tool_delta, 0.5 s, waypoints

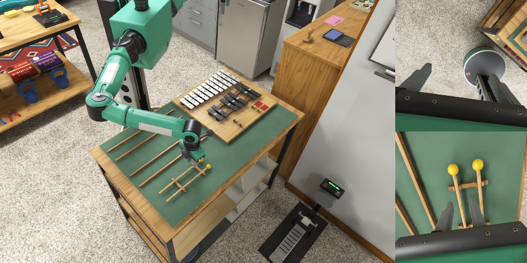R -25 978 664, -1 100 -1, 69 0 -72, 30. L 171 743 1653, 0 100 0, -33 0 -94, 110. Base. Camera 1054, 0 76 65, 100 0 0

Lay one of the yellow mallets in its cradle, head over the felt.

R490494544 L500500500500500500500 B500500500
